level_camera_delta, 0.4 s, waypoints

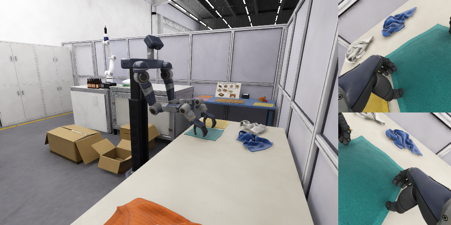R 246 518 1329, 6 99 12, 94 -2 -35, 52, tips 15 13 125, 21 80 126, 4 80 125, -13 81 121, -28 83 109. L 354 517 1517, -5 99 -13, -86 2 51, 51, tips 15 -14 124, 21 -80 125, 4 -80 125, -13 -81 122, -27 -83 109. Base. Camera 1346, 0 25 97, 100 -1 0

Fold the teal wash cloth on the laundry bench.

R500500500500500500501t500500500i500500500m500501500r500500500l500500500 L501501499500501500501t500500500i500500500m500500500r500500500l500500500 B500500500
